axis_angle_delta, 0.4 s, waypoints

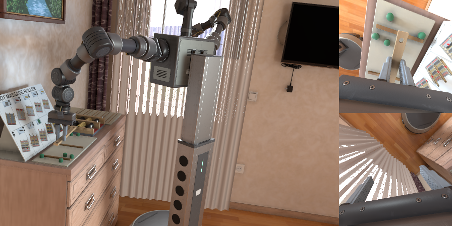R 344 -451 348, 0 0 -100, 0 100 0, 110. L 176 685 85, 1 1 -100, 78 62 1, 19. Base. Camera -1060 1475 601, 60 -76 -24, -76 -64 11

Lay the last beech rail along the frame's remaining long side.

right position: 0.0 0.0 0.0
left position: 7.9 -12.5 0.6; rotation: -0.03 0.00 1.00 26.3; gripper: 0.0
base: 0.0 0.0 0.0
